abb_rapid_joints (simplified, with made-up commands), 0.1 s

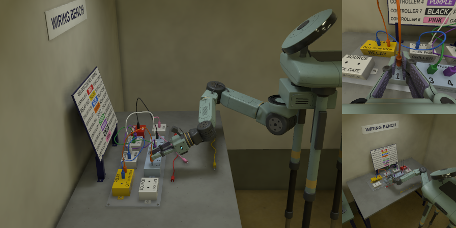R joints 39 102 -92 127 -149 76 94, 797 188 91, 91 13 -40, 13 -99 0, 14. Torso joints 597. Base. Camera 634 1673 877, 6 -93 -37, -100 -5 -3
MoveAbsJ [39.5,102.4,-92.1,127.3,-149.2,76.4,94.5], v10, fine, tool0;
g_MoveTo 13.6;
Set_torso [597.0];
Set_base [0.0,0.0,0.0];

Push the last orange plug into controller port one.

MoveAbsJ [39.3,101.8,-92.9,127.2,-150.1,76.5,94.7], v40, fine, tool0;
g_MoveTo 0.0;
Set_base [0.1,-0.1,0.0];
